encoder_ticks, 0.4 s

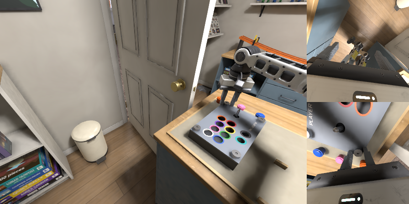R joints 73 71 -67 76 83 -95 -143, 451 -498 70, 0 0 -100, 55 83 0, 32. L joints 111 95 -80 133 -69 113 -93, 250 359 195, 0 0 -100, 71 -70 0, 110. Torso joints 388. Base. Camera 122 -29 416, 76 -27 -59, -34 -94 0
2876,2851,1290,2912,2988,962,425,32,3306,3129,1143,3560,1260,3337,996,110,388,0,0,2048

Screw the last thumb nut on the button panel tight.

2872,2851,1295,2913,2986,961,146,13,3306,3129,1143,3560,1260,3337,996,110,388,0,0,2048
